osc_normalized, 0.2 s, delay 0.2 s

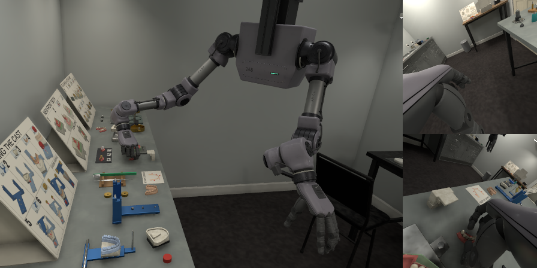R 443 -423 6, 0 4 -100, 29 96 4, 10, tips 15 28 108, 22 64 109, 5 43 74, -11 40 66, -27 38 59. L 572 427 121, 16 -2 -99, -34 -94 -4, 96, tips 15 12 123, 26 -105 124, 5 -106 125, -16 -106 122, -40 -102 103. Base. Camera 1264 561 596, -77 -55 -33, -61 79 9

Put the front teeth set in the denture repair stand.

[0.000, 0.000, 0.000, 0.000, 0.000, 0.000, 0.80, 0.000, 0.012, 0.000, 0.000, -0.009, 0.000, 0.000, 0.000, 0.000, 0.000, 0.000, 0.000, 0.000, 0.000, 0.000, 0.000, 0.000, 0.000, 0.000, 0.000, 0.000, -1.00, 0.000, 0.000, 0.000, 0.000, 0.000, 0.000, 0.000, 0.000, 0.000, 0.000, 0.000, 0.000, 0.000, 0.000, 0.000, 0.000, 0.000, 0.000]
